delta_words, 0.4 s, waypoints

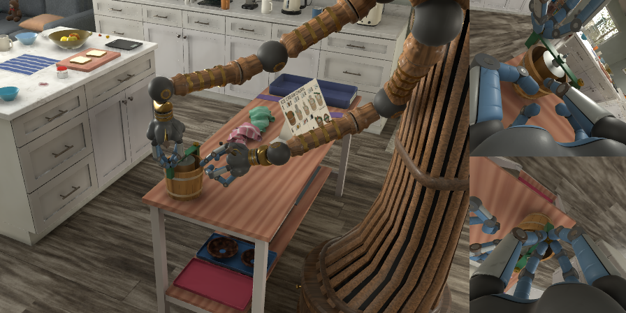R -210 888 1498, 4 99 9, -80 -2 60, 13, tips 0 -16 178, 17 -2 178, 3 17 178, -15 3 178. L -91 928 1552, -92 31 24, -30 -95 8, 16, tips 0 1 179, 34 0 132, 0 -34 132, -34 0 132. Base. Camera 1714, 1 50 87, 100 -2 0

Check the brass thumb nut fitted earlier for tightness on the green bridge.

R up 1 near 1 cw 3 close 13t500521487i471507480m492469479r528493481 L right 1 down 2 tipaway 0 close 15t500494496i500500501m500500500r500500500 B500500500
